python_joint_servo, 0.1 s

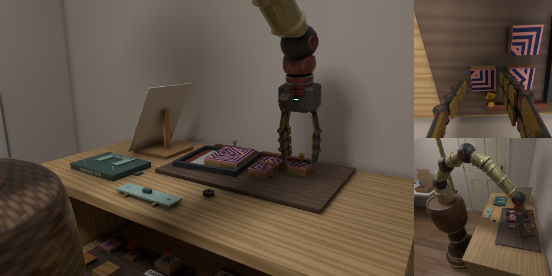R joints 6 44 17 71 4 38 -18, 786 -67 69, 17 3 -98, -15 99 0, 61. Torso joints 281. Base. Camera 14 -480 319, 70 68 -24, 69 -72 -1
arm.servo_j([0.106, 0.768, 0.305, 1.236, 0.077, 0.658, -0.316])
arm.gripper.move(0.061)
torso.move(0.281)
base.move(0.000, 0.000, 0.000)

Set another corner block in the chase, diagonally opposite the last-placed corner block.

arm.servo_j([0.105, 0.792, 0.310, 1.223, 0.079, 0.641, -0.317])
